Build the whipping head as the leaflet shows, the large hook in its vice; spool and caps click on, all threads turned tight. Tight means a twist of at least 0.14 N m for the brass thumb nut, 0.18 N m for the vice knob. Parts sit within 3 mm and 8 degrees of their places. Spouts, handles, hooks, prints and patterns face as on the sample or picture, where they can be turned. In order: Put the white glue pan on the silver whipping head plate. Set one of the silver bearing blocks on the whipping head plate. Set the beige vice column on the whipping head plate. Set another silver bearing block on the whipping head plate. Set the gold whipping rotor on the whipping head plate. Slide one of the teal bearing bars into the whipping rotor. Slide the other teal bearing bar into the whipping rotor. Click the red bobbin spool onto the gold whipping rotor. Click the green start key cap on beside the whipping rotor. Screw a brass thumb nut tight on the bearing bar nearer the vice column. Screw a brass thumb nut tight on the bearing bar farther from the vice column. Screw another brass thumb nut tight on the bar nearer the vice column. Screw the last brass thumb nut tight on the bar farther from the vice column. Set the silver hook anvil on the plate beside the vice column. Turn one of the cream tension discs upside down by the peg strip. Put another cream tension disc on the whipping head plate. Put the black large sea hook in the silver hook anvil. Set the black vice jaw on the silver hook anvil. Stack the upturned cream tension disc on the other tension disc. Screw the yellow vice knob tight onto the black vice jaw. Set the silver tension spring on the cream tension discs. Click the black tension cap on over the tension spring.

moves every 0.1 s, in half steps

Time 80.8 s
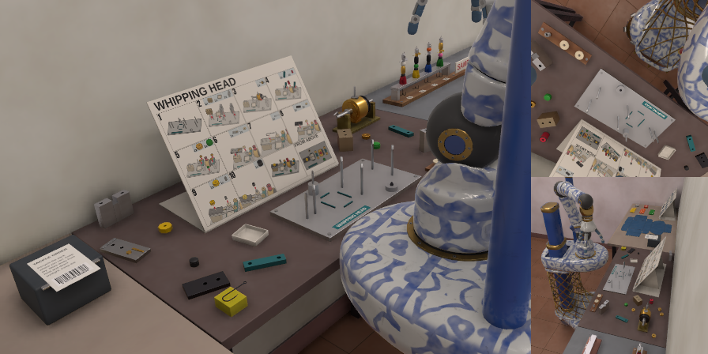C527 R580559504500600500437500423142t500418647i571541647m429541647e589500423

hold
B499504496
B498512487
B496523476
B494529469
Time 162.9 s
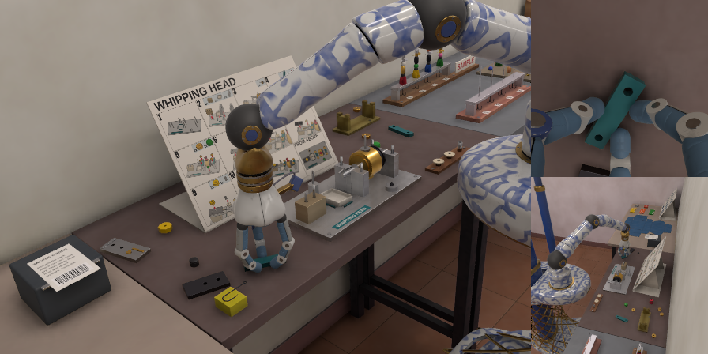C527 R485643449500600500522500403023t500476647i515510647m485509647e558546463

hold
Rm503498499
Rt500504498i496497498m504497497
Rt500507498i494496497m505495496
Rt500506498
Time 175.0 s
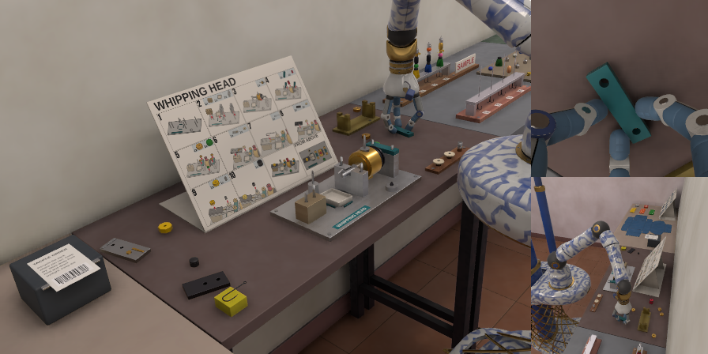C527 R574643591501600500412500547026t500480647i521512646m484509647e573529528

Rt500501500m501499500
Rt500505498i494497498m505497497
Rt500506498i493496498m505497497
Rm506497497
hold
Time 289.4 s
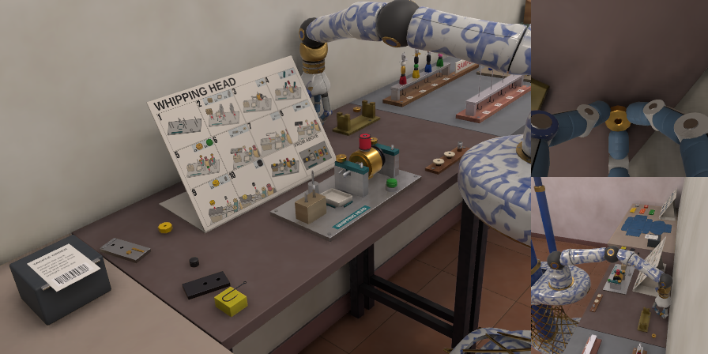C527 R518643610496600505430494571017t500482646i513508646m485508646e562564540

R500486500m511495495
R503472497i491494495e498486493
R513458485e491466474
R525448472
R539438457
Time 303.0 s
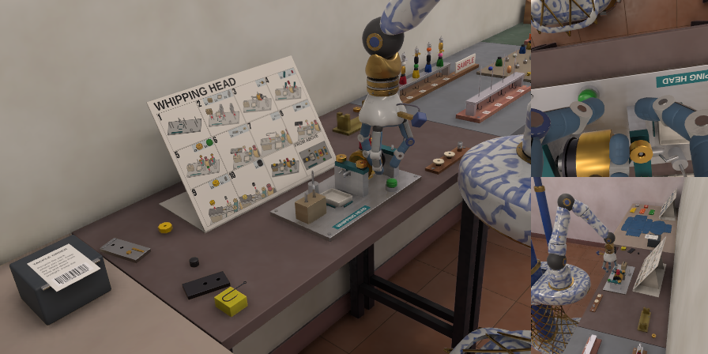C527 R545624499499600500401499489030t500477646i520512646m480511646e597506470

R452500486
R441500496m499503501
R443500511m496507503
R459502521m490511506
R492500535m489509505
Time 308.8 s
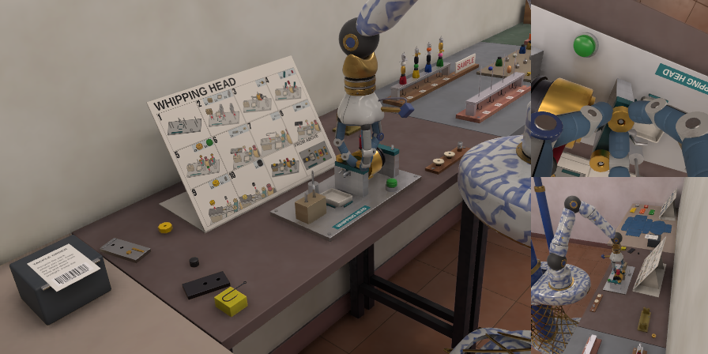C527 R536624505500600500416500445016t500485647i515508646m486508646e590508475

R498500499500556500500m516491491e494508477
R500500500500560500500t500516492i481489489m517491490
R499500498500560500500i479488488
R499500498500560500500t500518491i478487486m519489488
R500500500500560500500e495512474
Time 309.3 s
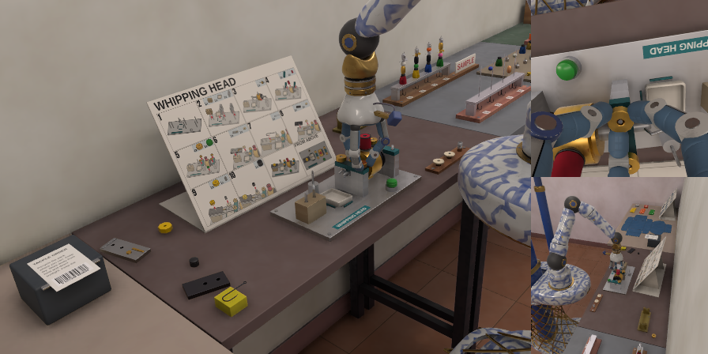C527 R536624505500600500400500496015t500485647i514508646m486507646e589510470

R498498499500562500500m520490488
R498500499500560500500
R498500499500546500500
R498500499500524500500
hold
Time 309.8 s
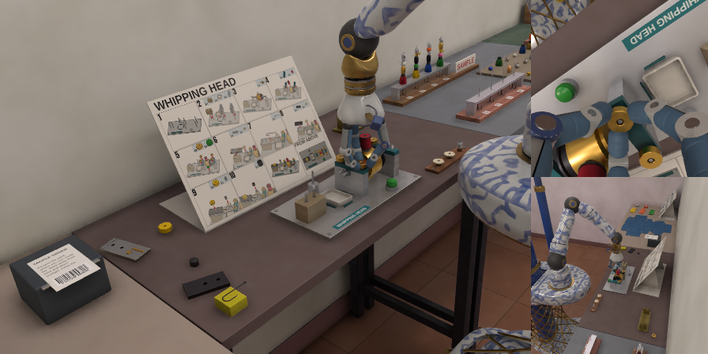C527 R536624505500600500406500533015t500485647i514508646m486507646e587513465

hold
R500500500500500500500
hold
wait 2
R498500499500496500500t500515492i482488489m517492490
R498498499500492500500t500507497i492495496m508497496
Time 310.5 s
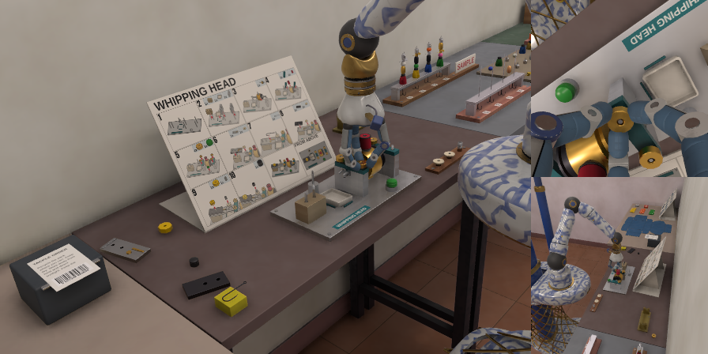C527 R536624505500600500405500532015t500485647i514508646m486507646e587513465

R498498499500488500500t500499500i501500500m500501500
R500500500502480501500t500499500i501500500m499501500
R506498502499452502500t500499500i502501500m499501500
R515496500500426500500t500499500i502501500m499501500
R531496492500442500500t500495500i504501500m497502500e530476519
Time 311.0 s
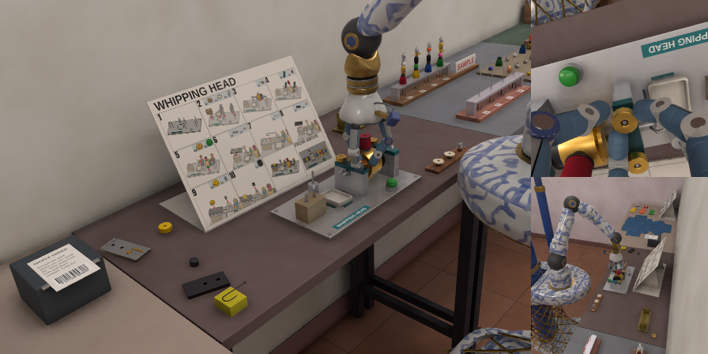C527 R538624505500600500400500494023t500482647i518511647m483509647e589510469

R545498482500476500500t500494500i504501499m496504500
R544500475i503501499m497503499
R532500474i501501500m500502499
R507500477m501501499
R479500479m501500500
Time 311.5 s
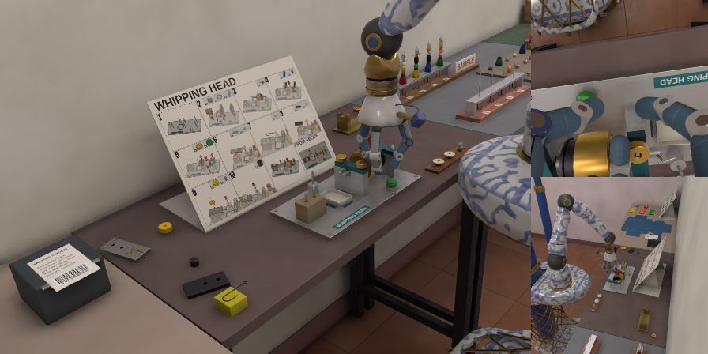C527 R545624499500600500401500490032t500476647i521512647m479512646e597506470

R451502488
R439500495
R441502508m498509503
R457502519m493513506e466522496
R490502526m489513507
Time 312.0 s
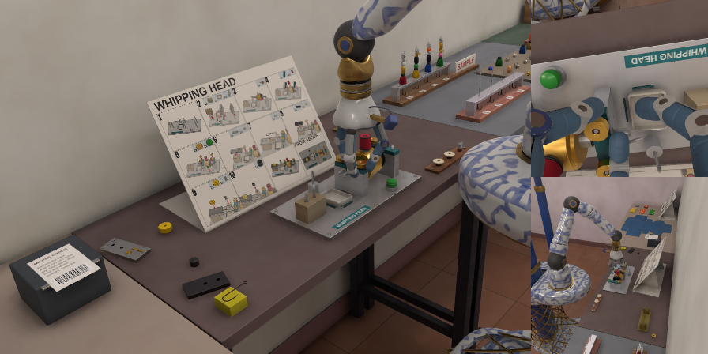C527 R533624500500600500401500490031t500476647i521512647m481512647e589511467

R521498522m497503502
R548498514m500499500
R560500502m501497499
R555500491
R543502481m507491497
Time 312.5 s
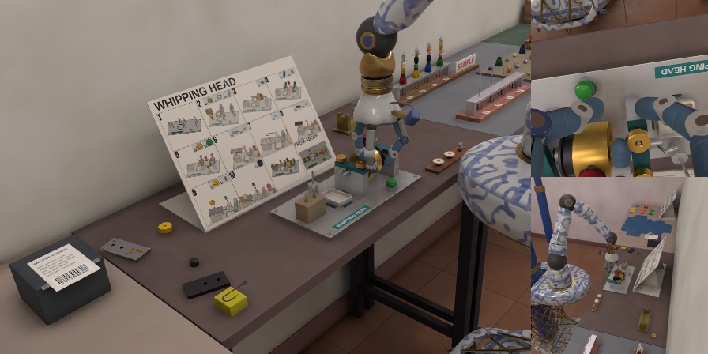C527 R544624501499600500401499490035t500476647i521512647m475515648e595507470

R509502476m509492497
R477502479m503497499
R452500486m500499500e467522476
R441500496m499504501
R443500509m495507503
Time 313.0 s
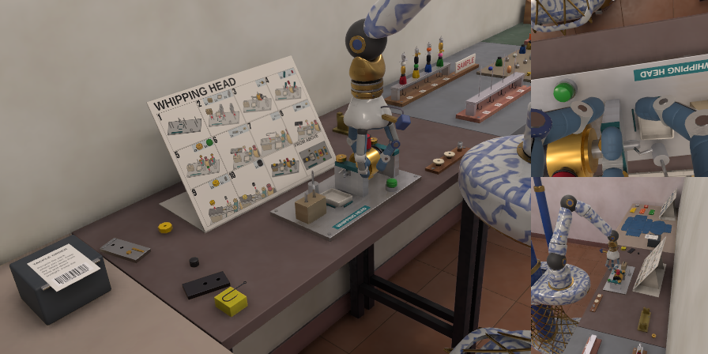C527 R537624497500600500401500490024t500476647i521512647m487500641e592509467

R457502521m491511506
R490502535m488514507
R516500540m493510504
R519498528m500502500
R507500510500494500500m502498499
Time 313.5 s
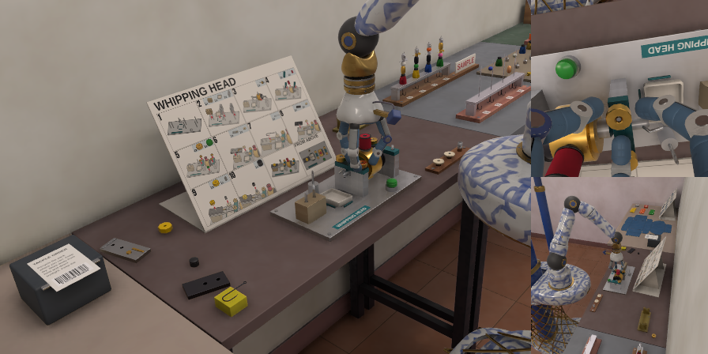C527 R536624505500600500401500489033t500476647i521512647m478514648e589510470

R502502501500464500500
R502502501500430500500t500502499m502498499e505492518
R501500502500414500500t500505498i495497498m506496497
R498500499500416500500t500509496i490494495m511493495
R498500499499450502500t500513495i484491492m516491492
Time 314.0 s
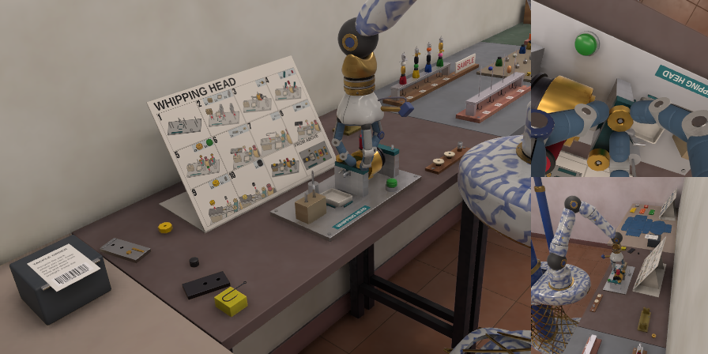C527 R536624504500600500424500435019t500483644i516509644m486508644e590508475

R500500500499486502500t500514494i482490490m517490490
Ri484490490
Rt500507497i491493495m508495496
hold
hold
R500500500500522500500
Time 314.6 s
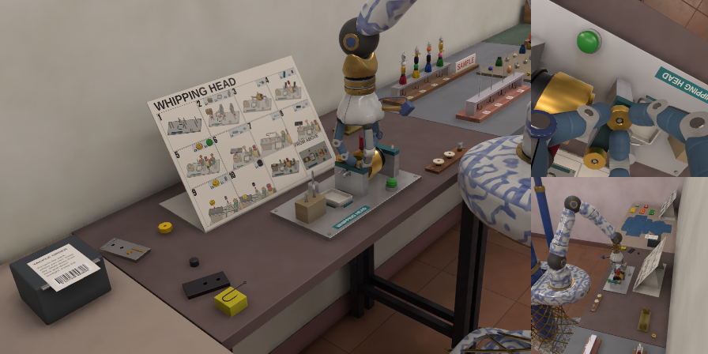C527 R536624504500600500424500435016t500484645i514509644m487508644e590508476

R500500500501542498500e495508480
R500500500501554498500
R502500501500558500500i489493495m509493495
R502502501500560500500t500508496i489495494
R502502499500560500500i488496494m508492495e493510475
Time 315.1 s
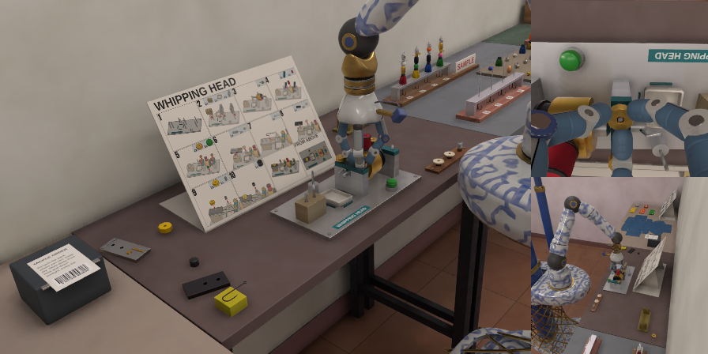C527 R536624505500600500402500479016t500484644i516507644m489510644e589510472

R501502498500560500500t500509495i485495492m509490494
R501502498500562500500t500511494i483494491m510488492
R501502498500562500500t500512494i481494490m511487492
R501502498500556500500i481496490
R499502498500536500500t500509496i482498492m506491496
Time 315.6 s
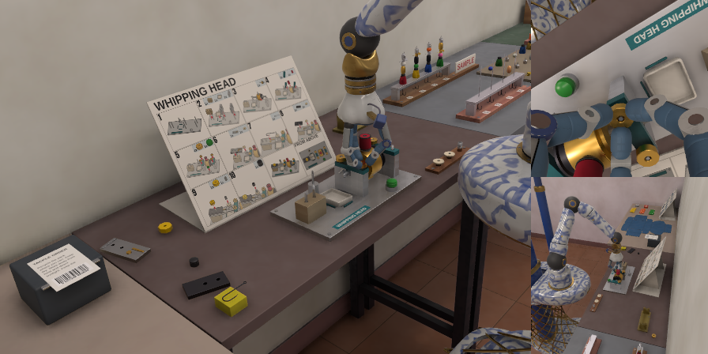C527 R536624505500600500405500530014t500485644i516505644m490507642e588512466

Rt500504498i487502495m500494499
R499504498t501500500i493505499m495497502
Rt500499501i495506500m495497502
R500500500m496497501
R499500502i497504500m498496500
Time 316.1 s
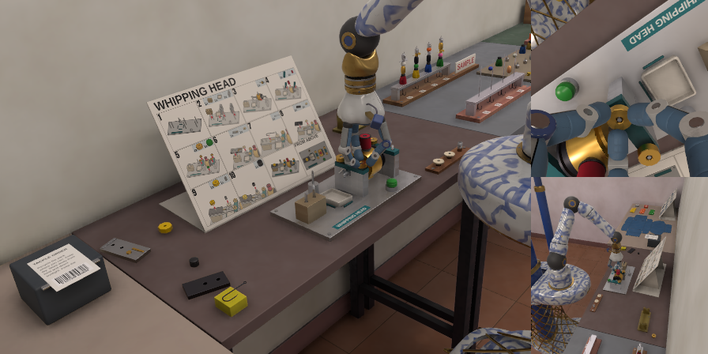C527 R536624504500600500406500533017t500483645i513509644m484506645e588512465

Ri498502500m501498499
Rt500503499i498499500m503499499
hold
R500500500500500500500
Ri497498499m503500499
Rt500503499
hold
Rt500502499i498498499
R499504502500496500500t500501500i499499500m501500500
R500506500500494500500t500499500i501500500m499500500
